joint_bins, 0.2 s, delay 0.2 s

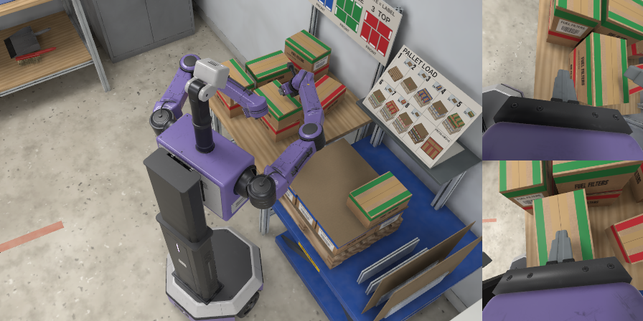R joints 98 6 75 53 113 63 -55, 641 95 239, 12 61 -79, 96 -26 -5, 0. L joints 101 28 80 117 11 145 95, 462 129 237, 41 50 -76, 88 -43 19, 0. Torso joints 684. Base. Camera -600 -749 1705, 45 40 -80, 65 -76 -2

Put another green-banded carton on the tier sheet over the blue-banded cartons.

129 130 128 132 128 127 130 0 129 128 128 129 128 129 128 1 128 154 128 129
